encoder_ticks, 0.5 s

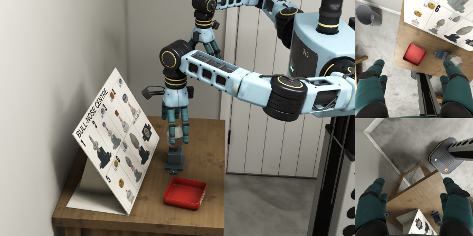R joints 77 96 -70 128 -84 95 81, 337 -379 201, 0 0 -100, -65 76 0, 112, tips 19 -66 131, 19 66 131, -19 66 131, -19 -66 131. L joints 103 32 -92 77 -80 97 -45, 540 161 260, 0 0 -100, 0 -100 0, 112, tips 19 66 131, 19 -66 131, -19 -66 131, -19 66 131. Torso joints 752. Base. Camera 800 1498 1108, -17 -84 -52, -98 19 2
2929,3144,1254,3500,1090,3133,2974,112,19,-66,131,19,66,131,-19,66,131,-19,-66,131,3222,2411,998,2919,1135,3153,1536,112,19,66,131,19,-66,131,-19,-66,131,-19,66,131,752,0,0,2048

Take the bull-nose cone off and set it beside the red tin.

2930,3153,1254,3507,1092,3131,2972,112,19,-66,131,19,66,131,-19,66,131,-19,-66,131,3224,2417,999,2932,1136,3153,1544,112,19,66,131,19,-66,131,-19,-66,131,-19,66,131,752,87,29,2123
